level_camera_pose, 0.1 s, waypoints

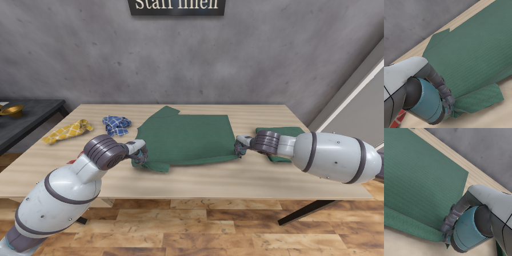R 266 601 433, 0 100 -2, -1 2 100, 0, tips 21 53 152, 32 66 154, 6 66 153. L -238 540 345, 0 100 -2, 0 -2 -100, 0, tips 20 -56 150, 29 -68 154, 5 -67 153. Base. Head 0 43. Camera 1451, 0 68 73, 100 0 0
R566650358500600498499502600000t500500500i500500500m500500500 L440635336500600498500498400000t500500500i500500500m500500500 B500500500 E500500

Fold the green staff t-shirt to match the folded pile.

R567648361500600498499502600000t505533484i497476488m501490495 L440627345500600503500503400000t506472486i500524489m501509495 E500495
